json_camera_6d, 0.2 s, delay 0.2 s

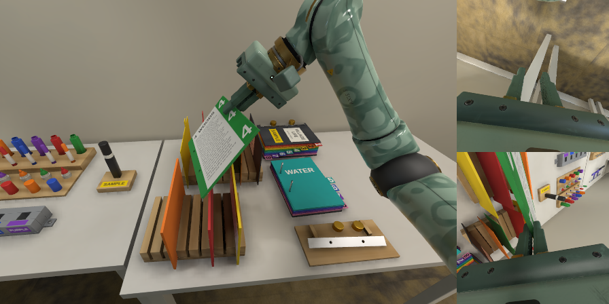R 6 -87 408, -67 49 56, -74 -44 -50, 5. L -190 486 475, 18 62 77, -97 24 3, 28. Base. Head -12 37. Camera 1336, 0 -80 -61
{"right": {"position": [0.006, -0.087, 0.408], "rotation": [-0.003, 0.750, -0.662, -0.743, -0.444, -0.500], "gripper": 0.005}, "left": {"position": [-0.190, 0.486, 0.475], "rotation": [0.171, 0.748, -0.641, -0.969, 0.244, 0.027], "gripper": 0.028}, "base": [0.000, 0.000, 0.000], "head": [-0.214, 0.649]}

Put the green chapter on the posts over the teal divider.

{"right": {"position": [0.095, -0.085, 0.449], "rotation": [-0.051, 0.702, -0.710, -0.518, -0.627, -0.582], "gripper": 0.000}, "left": {"position": [-0.190, 0.486, 0.475], "rotation": [0.171, 0.748, -0.641, -0.969, 0.244, 0.026], "gripper": 0.029}, "base": [0.000, 0.000, 0.000], "head": [-0.214, 0.650]}
